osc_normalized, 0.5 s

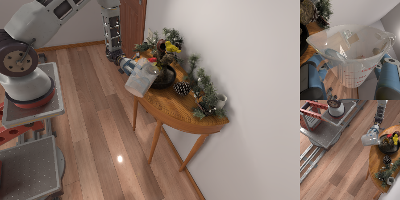R 741 -85 117, 23 -97 4, -45 -7 89, 114, tips 18 -66 147, 18 64 147, -18 62 148, -18 -60 148. Camera 466 -637 644, 36 57 -74, 90 -42 11

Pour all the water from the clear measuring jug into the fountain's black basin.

[0.020, 0.016, 0.018, -0.089, 0.114, -0.003, -0.58, 0.000, 0.000, 0.000, 0.000, 0.000, 0.000, 0.000, 0.000, 0.000, 0.000, 0.000, 0.000]
